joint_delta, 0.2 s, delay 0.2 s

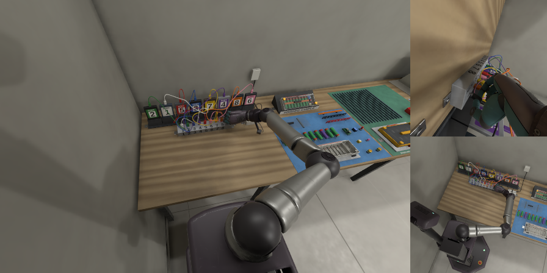R joints 66 99 79 69 -23 51 -164, 676 -128 57, 85 26 -45, -31 95 -4, 0, tips 22 35 107, 19 55 108, 7 45 63, -11 43 56, -22 43 50. Torso joints 687. Base. Camera 15 137 765, 60 -12 -79, -19 -98 0

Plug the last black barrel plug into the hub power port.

R499498501495500503500499t500522485i504482487m500500500r500500500l501499501 B500500500
